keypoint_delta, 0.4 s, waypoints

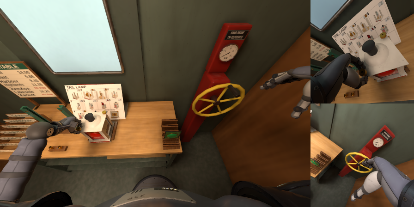R 387 237 221, 0 100 0, -5 0 100, 96, tips 15 -12 123, 21 106 124, 4 106 125, -13 107 122, -28 104 102. L -460 574 284, 0 100 0, 26 0 -97, 25, tips 15 -27 124, 23 -66 125, 6 -67 125, -10 -40 64, -21 -39 58. Base. Camera 769, 0 76 65, 100 0 0

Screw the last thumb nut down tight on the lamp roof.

R500500500t500500500i500500500 L500499501508499516490499484t501490497i499504498m500505498r500500499l501500500 B500500500
